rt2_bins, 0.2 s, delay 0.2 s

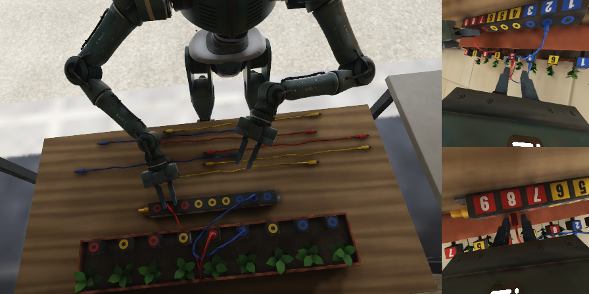R 568 -248 885, 85 18 -50, -21 98 -1, 24. L 502 -2 1021, 75 -44 -50, 51 86 0, 24. Base. Camera 754 -61 1729, -40 0 -92, 9 100 -4

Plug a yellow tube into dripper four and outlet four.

0 113 125 138 128 128 128 200 128 128 128 128 128 128 200 128 128 128
